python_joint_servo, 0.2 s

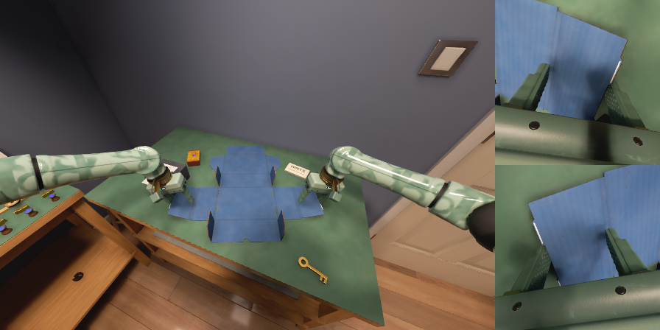R joints 71 47 -76 86 108 -87 61, 527 -246 23, 1 23 -97, -1 97 23, 66. L joints 95 44 -112 85 119 -67 55, 531 234 27, 0 -23 -97, 0 97 -23, 66. Torso joints 299. Base. Camera 165 -2 541, 74 -2 -68, -2 -100 0
right.servo_j([1.236, 0.815, -1.325, 1.504, 1.882, -1.527, 1.071])
right.gripper.move(0.066)
left.servo_j([1.655, 0.763, -1.949, 1.489, 2.080, -1.163, 0.959])
left.gripper.move(0.066)
torso.move(0.299)
base.move(0.000, 0.000, 0.000)

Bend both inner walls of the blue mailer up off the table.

right.servo_j([1.233, 0.846, -1.265, 1.502, 2.003, -1.507, 1.002])
left.servo_j([1.635, 0.827, -1.874, 1.496, 2.186, -1.152, 0.844])
